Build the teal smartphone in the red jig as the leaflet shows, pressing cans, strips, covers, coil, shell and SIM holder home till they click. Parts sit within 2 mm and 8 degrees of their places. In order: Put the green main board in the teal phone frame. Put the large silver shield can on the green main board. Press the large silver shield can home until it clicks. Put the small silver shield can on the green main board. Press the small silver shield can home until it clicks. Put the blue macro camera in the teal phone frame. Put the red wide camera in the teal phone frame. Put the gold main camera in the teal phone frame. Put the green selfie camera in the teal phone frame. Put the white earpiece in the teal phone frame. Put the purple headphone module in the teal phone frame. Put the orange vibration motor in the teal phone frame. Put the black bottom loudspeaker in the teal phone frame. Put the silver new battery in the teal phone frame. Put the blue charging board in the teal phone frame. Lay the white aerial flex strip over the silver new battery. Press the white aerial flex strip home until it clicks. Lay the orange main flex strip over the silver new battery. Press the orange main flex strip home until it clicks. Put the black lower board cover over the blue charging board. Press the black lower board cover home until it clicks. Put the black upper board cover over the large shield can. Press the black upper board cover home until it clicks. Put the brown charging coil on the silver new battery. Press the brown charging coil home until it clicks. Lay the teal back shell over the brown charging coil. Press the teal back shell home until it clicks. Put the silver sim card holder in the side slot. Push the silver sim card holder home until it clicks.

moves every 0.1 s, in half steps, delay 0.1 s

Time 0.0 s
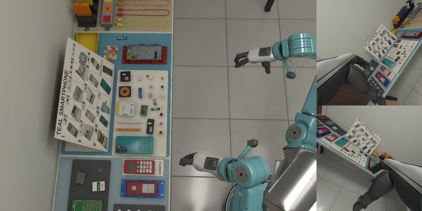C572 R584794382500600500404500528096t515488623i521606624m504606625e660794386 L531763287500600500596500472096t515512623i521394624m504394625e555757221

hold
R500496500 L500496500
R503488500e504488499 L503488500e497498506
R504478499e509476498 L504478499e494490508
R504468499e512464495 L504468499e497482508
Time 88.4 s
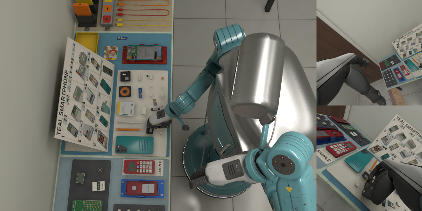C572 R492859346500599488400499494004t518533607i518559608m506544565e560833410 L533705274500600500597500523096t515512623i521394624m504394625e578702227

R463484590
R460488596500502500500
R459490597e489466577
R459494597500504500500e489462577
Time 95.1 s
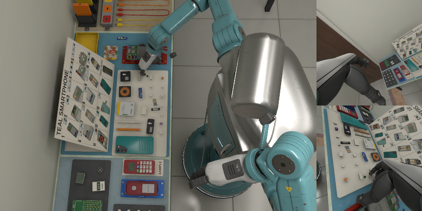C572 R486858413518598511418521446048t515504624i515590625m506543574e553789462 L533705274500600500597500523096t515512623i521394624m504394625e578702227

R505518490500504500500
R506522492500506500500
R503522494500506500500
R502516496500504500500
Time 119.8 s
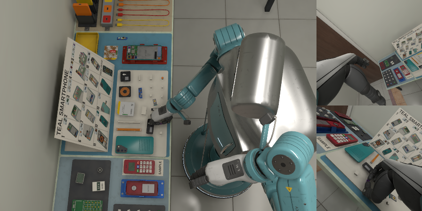C572 R496868350501599488400500490000t518535607i519558609m507543574e565832415 L533705274500600500597500523096t515512623i521394624m504394625e578702227

Rt500502498m500500497
R500498500t501504498m500500497
R500496500m500500497
R500490500m500500497
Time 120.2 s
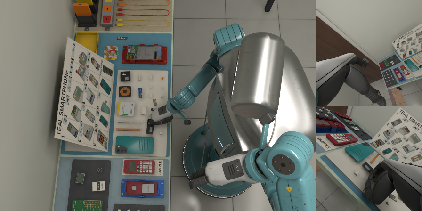C572 R496867350501599488400500490001t518534606i518557608m507543570e565832415 L533705274500600500597500523096t515512623i521394624m504394625e578702227

R500480500m500500497
R500476500
R500482500m500500497
R500490500
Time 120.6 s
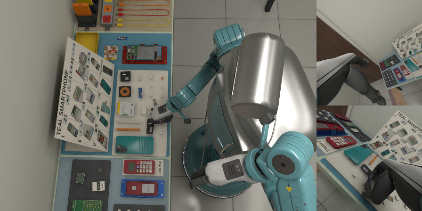C572 R496863350501599488400500490001t518534606i518557608m507543567e564832415 L533705274500600500597500523096t515512623i521394624m504394625e578702227

R500496500
Rm500501498
hold
hold
R497492508
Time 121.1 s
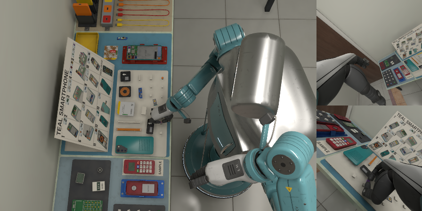C572 R496863350501599488400500490002t518534606i518557608m507544564e564832415 L533705274500600500597500523096t515512623i521394624m504394625e578702227

R493484520
R484480539500502500500
R475480558
R468482578500504500500
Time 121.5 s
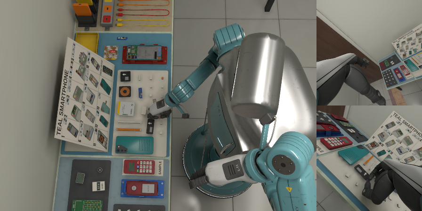C572 R492859358501599488400500491002t518534606i518557608m507544564e562830420 L533705274500600500597500523096t515512623i521394624m504394625e578702227

R463486593500504500500e488464576
R460488599500504500500
R458490600500504500500
R458494600500504500500
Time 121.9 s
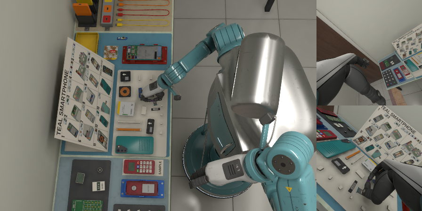C572 R484856378501599487400500494002t518534606i518557608m507544564e560821436 L533705274500600500597500523096t515512623i521394624m504394625e578702227

R458496600501506501500
R458496600
R460498599500504500500
R458500600500504500500
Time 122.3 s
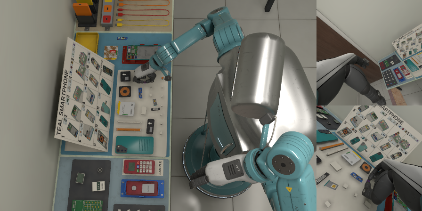C572 R476856400501599487400500497002t518534606i518557608m507544564e560811448 L533705274500600500597500523096t515512623i521394624m504394625e578702227

R458502600501506501500
R458502600
R460504599500504500500
R462508594500504500500
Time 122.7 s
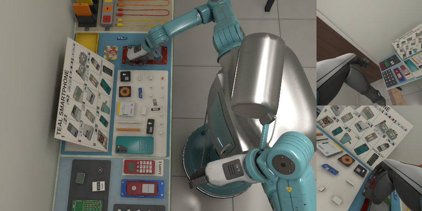C572 R467856421500599487400500500002t518534606i518557608m507544564e559802455 L533705274500600500597500523096t515512623i521394624m504394625e578702227

R465510586500504500500
R470510574503504500500
R474512564503504500500
R481514550
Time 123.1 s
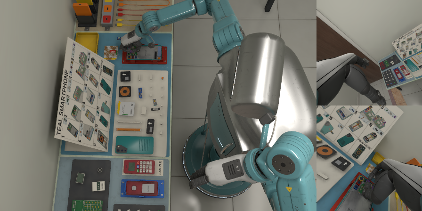C572 R461859438500599488400500503002t518534606i518557608m507544564e555797458 L533705274500600500597500523096t515512623i521394624m504394625e578702227

R486514535500502500500
R492514521
R497510508t500505497i501497499
R500506503
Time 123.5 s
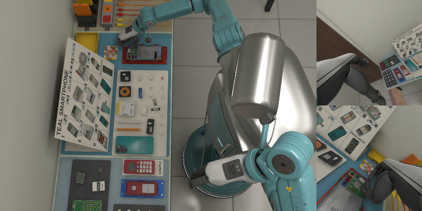C572 R459861443500599488400500504002t518534606i519557608m507544564e553797458 L533705274500600500597500523096t515512623i521394624m504394625e578702227

hold
hold
hold
R500506500500508500500
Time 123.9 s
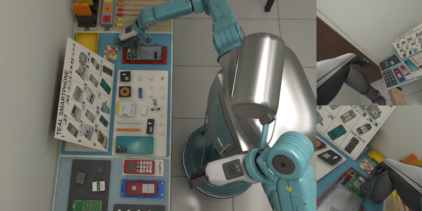C572 R459862443500599488400500504001t518535606i519558608m507544564e553797458 L533705274500600500597500523096t515512623i521394624m504394625e578702227

R501510501500514500500
R503508500499512501500
R500504500
R500502500501502501500
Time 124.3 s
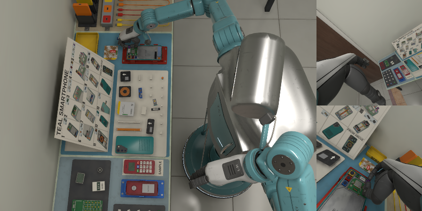C572 R459863443498599487401500511001t518535606i519558608m507544564e554800456 L533705274500600500597500523096t515512623i521394624m504394625e578702227

hold
R500500500
hold
Rt500503499i500497499
Rt500501500i500499500
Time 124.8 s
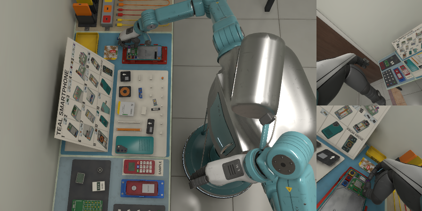C572 R459863443498599488401499512001t518535606i519558608m507544564e554800456 L533705274500600500597500523096t515512623i521394624m504394625e578702227

Rt500499500i500501500
Rt500498500i500502500
hold
Rt500500501i499502499m500499505
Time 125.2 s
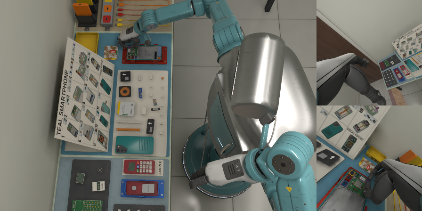C572 R459863443498599488401499512003t517534606i519559609m507544564e554800456 L533705274500600500597500523096t515512623i521394624m504394625e578702227

Rm500500506
R500496500m499500506
R500490503m499500505
R501484507m500499504
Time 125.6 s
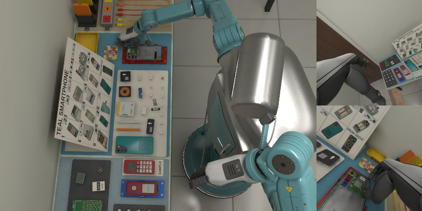C572 R459863444498599488401499512003t517534607i518561608m506544570e554800457 L533705274500600500597500523096t515512623i521394624m504394625e578702227

R502480509m500500502
R501484507m500500502
R500490506
R500496506
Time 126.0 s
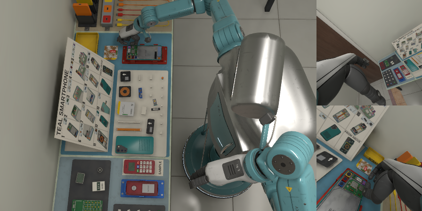C572 R459859445498599488401499512003t518534607i518561608m506543574e555798458 L533705274500600500597500523096t515512623i521394624m504394625e578702227

hold
hold
hold
R500512494t500504500i501495500
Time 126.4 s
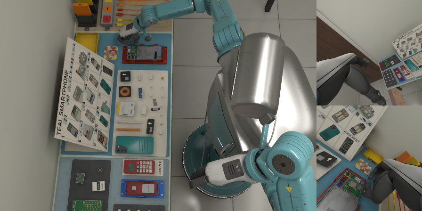C572 R459859446498599488401499512003t518534607i518561608m506543574e555797458 L533705274500600500597500523096t515512623i521394624m504394625e578702227

R499522490499500499500
R499520493i500495500
R499510496t500502500i500495500
R500508500i500495500
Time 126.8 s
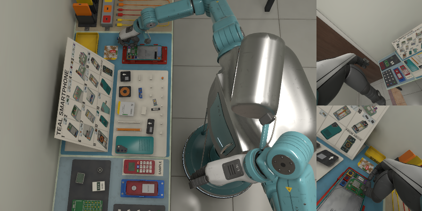C572 R459862444499599487401500512000t518538607i519555608m506543574e554799457 L533705274500600500597500523096t515512623i521394624m504394625e578702227

R500506500t500502500
Rt500504500
R500502497t500504500
Rt500504497i501494497m500500499
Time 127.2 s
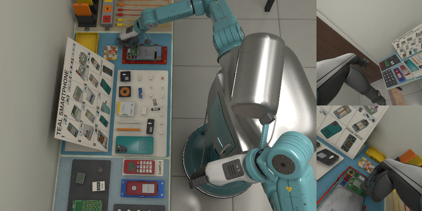C572 R459863444499599487401500512000t518541607i519552609m506543574e554800457 L533705274500600500597500523096t515512623i521394624m504394625e578702227

R500500497t501501498i501496498m500500497
R500502497t501508494i502490494m500500497
R500500497t503516489i504485489m500500497
Rt503520486i504482486m500500497e498492504
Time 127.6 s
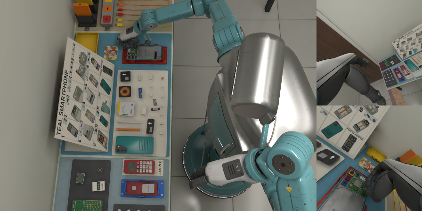C572 R459864443499599487401500512000t518540606i520550607m506543571e554800456 L533705274500600500597500523096t515512623i521394624m504394625e578702227

R500494500m500500497
R501484507t503520486m500500497
R502478511i504483486m500500497
R501482510t503519488i504484488m500500497
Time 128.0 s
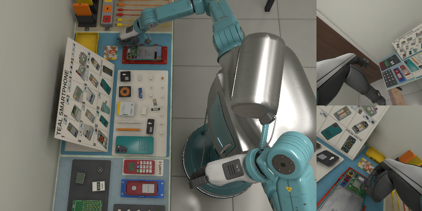C572 R459861445499599488401500512000t517541606i519550607m506543567e554797458 L533705274500600500597500523096t515512623i521394624m504394625e578702227

R498490507t502514490i503488491m500500497
Rt502509493i502493494m500500497
Rt501505496i501497497m500500497
R501500501t500501498i500501499m500500497
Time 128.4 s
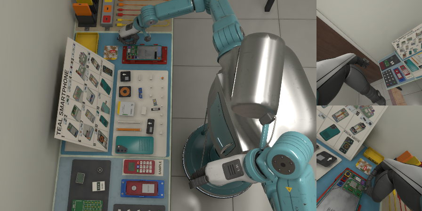C572 R459859446499599487401500512000t518540606i519550607m507543563e554796458 L533705274500600500597500523096t515512623i521394624m504394625e578702227

Rt500500499m500502499
R501498499i500501500m500502501
R503490494t500498500i500502500m500500504
R510482488t500494501i499507501m500499504
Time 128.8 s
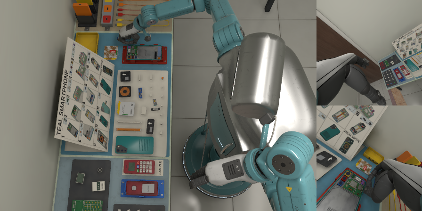C572 R460859445499599487401500512000t517539605i519553607m507545564e555796459 L533705274500600500597500523096t515512623i521394624m504394625e578702227

R525480477t500492501i499509501m500500508
R540484464t500494501m500501507
R552488450t500498500m500500506
R561492439501498499500m500499504
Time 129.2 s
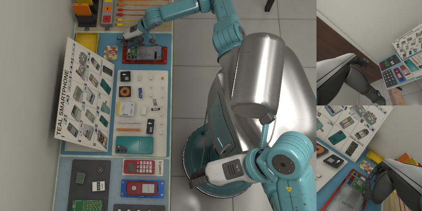C572 R467855438498599488401500512006t517532606i518562608m507544572e562797458 L533705274500600500597500523096t515512623i521394624m504394625e578702227

R568496435i500499500
R568500435
R568506435
R565510435
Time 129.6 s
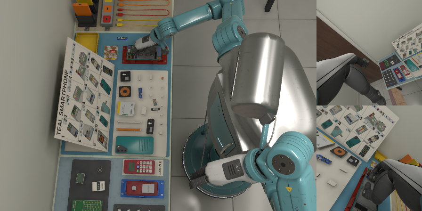C572 R481855424499599489401500511004t517533606i518561608m507543574e574802453 L533705274500600500597500523096t515512623i521394624m504394625e578702227

R562512441t501501501i500499500
R558516445
R549518453t500501500
R540520461
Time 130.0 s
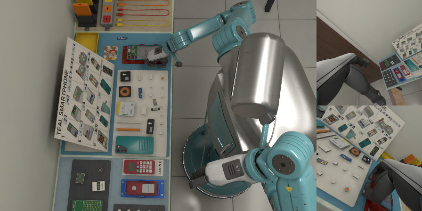C572 R494858412499599489401500511003t518534607i518560608m507543574e585806445 L533705274500600500597500523096t515512623i521394624m504394625e578702227

R530522473
R521520481
R512516489
R504512496
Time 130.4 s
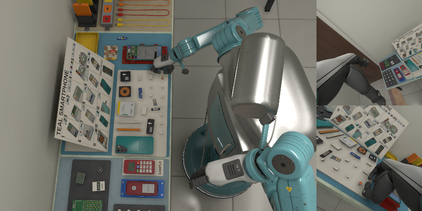C572 R498862407499599488401500511003t518534606i518560608m507543574e589808441 L533705274500600500597500523096t515512623i521394624m504394625e578702227

hold
R500502500
hold
hold
R499508493500498500500
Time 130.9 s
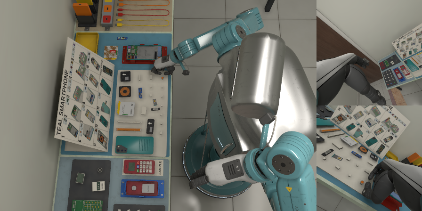C572 R499863407499599488401500511003t518534606i518560608m507543574e590808441 L533705274500600500597500523096t515512623i521394624m504394625e578702227

R496516487
R496522487499500501500
R499522493
R500516497
